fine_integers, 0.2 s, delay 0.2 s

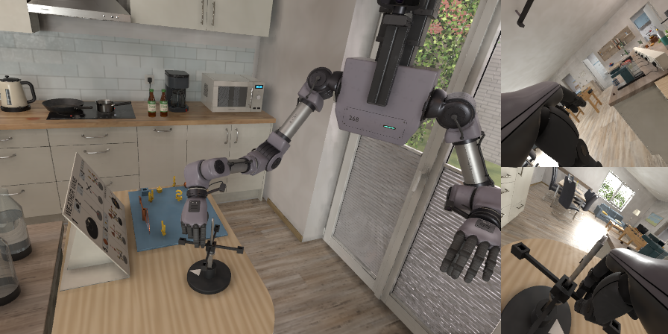R 602 -306 136, 6 13 -99, 80 59 13, 0, tips 15 39 124, 21 55 125, 5 52 125, -12 43 56, -28 40 51. L 499 313 332, 53 -9 -84, -82 16 -54, 96, tips 15 12 123, 26 -105 124, 5 -106 125, -16 -106 122, -40 -102 103. Base. Camera 1189 188 765, -78 -46 -42, -55 83 11
60185,-30583,13590,-14049,-27957,-2283,0,1518,3866,12352,2109,5461,12505,500,5230,12491,-1179,4296,5553,-2775,4023,5115,49939,31293,33175,-17191,20869,-6056,9600,1503,1201,12308,2592,-10546,12442,500,-10623,12529,-1612,-10634,12168,-3973,-10204,10318,0,0,0

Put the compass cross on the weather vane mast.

60177,-30588,12812,-14048,-27960,-2288,8,1771,6234,11345,2011,4035,11868,500,4043,11848,-1168,4300,5544,-2757,4033,5116,49946,31291,33180,-17192,20869,-6059,9600,1500,1198,12308,2592,-10544,12443,500,-10620,12530,-1612,-10634,12168,-3973,-10203,10318,3,2,0
